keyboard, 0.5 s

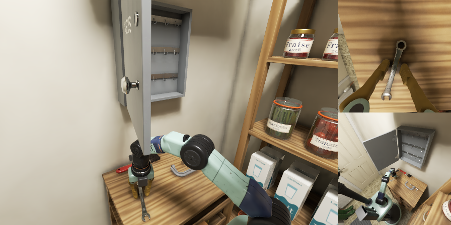R -84 533 471, -3 100 7, 95 0 30, 26. Camera 1519, 2 38 93, 100 -5 0

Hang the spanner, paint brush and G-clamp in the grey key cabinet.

> x26
